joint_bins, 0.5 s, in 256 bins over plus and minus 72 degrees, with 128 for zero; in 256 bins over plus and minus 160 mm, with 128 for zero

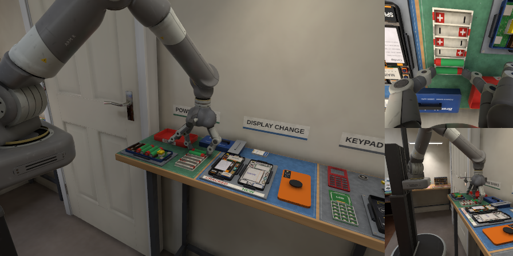R joints 55 41 36 101 -44 57 -121, 547 -257 28, 0 3 -100, -16 99 3, 59, tips 0 -42 175, 30 123 159, 0 40 177, -30 121 159. Torso joints 762. Base. Camera -100 -705 406, 75 56 -35, 61 -79 2

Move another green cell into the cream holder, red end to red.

129 126 129 129 129 130 127 112 128 111 131 128 127 129 128 153 133 128 128 129 128 128 128 128
